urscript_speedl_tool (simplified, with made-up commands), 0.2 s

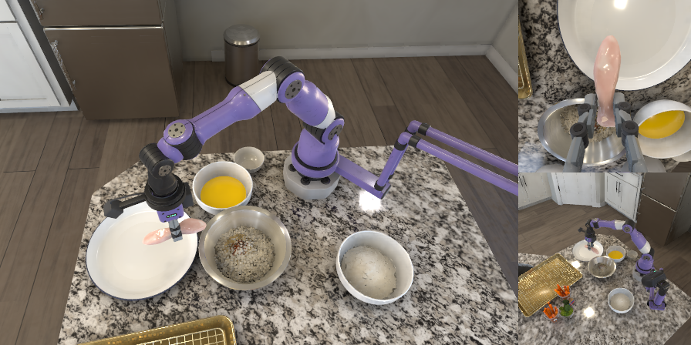R -144 637 353, -1 100 -2, -37 1 93, 17. Camera 1688, 3 79 62, 100 -4 0

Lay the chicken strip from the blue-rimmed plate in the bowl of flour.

speedl(in_tool([-0.185, -0.134, 0.006, 0.07, 0.00, 0.42]), a=5)
rq_move(205)
